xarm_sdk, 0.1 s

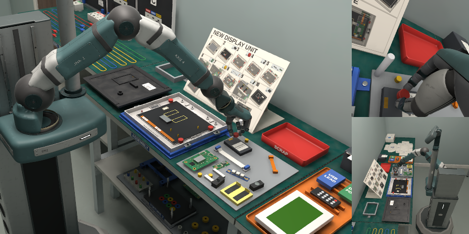R 333 607 57, -6 5 -100, 52 85 1, 7, tips 15 29 125, 16 60 126, 6 44 69. Base. Camera 1170 -359 900, -66 53 -53, 61 79 4
arm.set_servo_cartesian([333.0, 607.4, 57.2, 179.6, -4.3, 148.5])
arm.set_gripper_position(66)
arm.move_thumb(15.4, 29.3, 124.9)
arm.move_index(15.8, 59.9, 125.8)
arm.move_middle(6.2, 43.7, 69.1)
base.move(0.0, 0.0, 0.0)

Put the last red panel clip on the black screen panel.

arm.set_servo_cartesian([271.6, 579.3, 57.0, 180.1, -4.2, 152.5])
arm.set_gripper_position(0)
arm.move_thumb(16.0, 34.2, 123.8)
arm.move_index(16.5, 55.4, 124.5)
arm.move_middle(6.2, 43.6, 68.8)
